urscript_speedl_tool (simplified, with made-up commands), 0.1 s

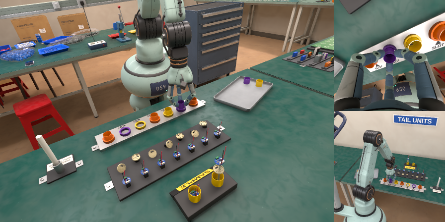R 21 390 615, 0 100 0, -91 0 42, 25, tips 0 -20 147, 18 10 147, -18 10 147. Base. Camera 439, -5 57 82, 100 9 0

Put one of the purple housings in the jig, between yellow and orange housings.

speedl(in_tool([0.001, 0.000, 0.018, 0.00, 0.00, 0.44]), a=5)
rq_move(237)
set_thumb([0.000, 0.000, 0.000])
set_index([0.000, 0.000, 0.000])
set_middle([0.000, 0.000, 0.000])
set_base([0.000, 0.000, 0.00])
